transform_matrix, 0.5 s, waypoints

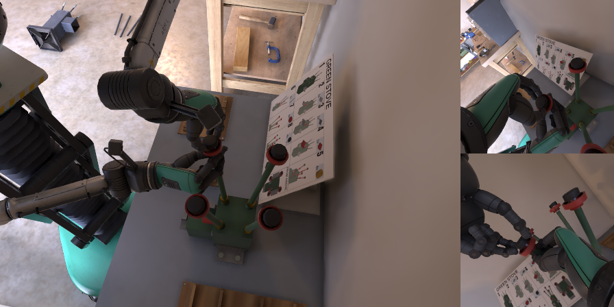R 454 223 343, 29 96 -2, 94 -28 17, 0, tips 17 46 121, 25 53 126, 5 41 118, -10 43 56, -22 42 51. L 436 209 400, 18 -7 -98, 7 -99 9, 28, tips 15 -25 124, 24 -68 125, 6 -67 125, -10 -40 66, -22 -39 60. Base. Camera 633 -29 883, -26 42 -87, 84 55 2
right matrix: -0.160 0.945 0.286 0.454 0.066 -0.278 0.958 0.223 0.985 0.172 -0.018 0.343; gripper: 0.000; thumb: 0.017 0.046 0.121; index: 0.025 0.053 0.126; middle: 0.005 0.041 0.118; ring: -0.010 0.043 0.056; little: -0.022 0.042 0.051
left matrix: 0.981 0.071 0.178 0.436 0.085 -0.994 -0.073 0.209 0.172 0.086 -0.981 0.400; gripper: 0.028; thumb: 0.015 -0.025 0.124; index: 0.024 -0.068 0.125; middle: 0.006 -0.067 0.125; ring: -0.010 -0.040 0.066; little: -0.022 -0.039 0.060
base: 0.000 0.000 0.000

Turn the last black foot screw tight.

right matrix: -0.166 0.942 0.291 0.453 0.067 -0.283 0.957 0.213 0.984 0.179 -0.016 0.343; thumb: 0.021 0.079 0.100; index: 0.016 0.027 0.114; middle: 0.005 0.036 0.114; ring: -0.010 0.044 0.055; little: -0.021 0.042 0.051
left matrix: 0.908 -0.378 0.180 0.438 -0.371 -0.926 -0.070 0.207 0.193 -0.003 -0.981 0.401; gripper: 0.023; thumb: 0.015 -0.028 0.125; index: 0.024 -0.069 0.125; middle: 0.007 -0.065 0.125; little: -0.021 -0.039 0.060
